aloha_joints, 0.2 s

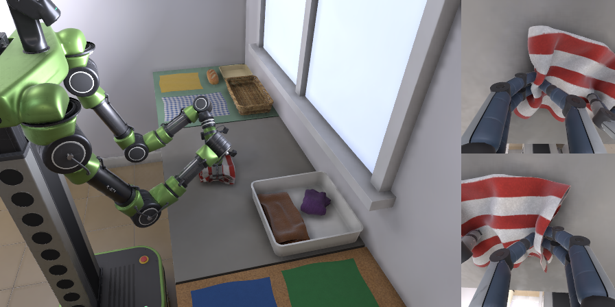R joints -23 21 98 41 -93 127, 533 65 36, 0 10 -99, -4 -99 -10, 2, tips 0 -8 146, 12 12 147, -12 9 148. L joints 7 15 106 50 -109 112, 544 186 35, 5 -10 -99, 13 -99 11, 0, tips 0 8 147, 12 -9 148, -12 -10 148. Torso joints 497. Base. Camera 346 -1033 975, 18 78 -60, 97 -23 -1
[0.127, 0.261, 1.856, 0.868, -1.910, 1.960, 0.00, 0.000, 0.008, 0.147, 0.012, -0.009, 0.148, -0.012, -0.010, 0.148, -0.405, 0.361, 1.709, 0.709, -1.632, 2.222, 0.01, 0.000, -0.008, 0.146, 0.012, 0.012, 0.147, -0.012, 0.009, 0.148, 0.497, 0.000, 0.000, 0.000]

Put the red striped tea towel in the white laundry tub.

[0.129, 0.256, 1.936, 0.866, -1.909, 1.997, 0.00, 0.000, -0.009, 0.139, 0.012, 0.003, 0.143, -0.012, 0.001, 0.143, -0.404, 0.387, 1.745, 0.713, -1.680, 2.262, 0.00, 0.000, -0.003, 0.146, 0.012, 0.006, 0.147, -0.012, 0.002, 0.146, 0.497, 0.000, 0.000, 0.000]
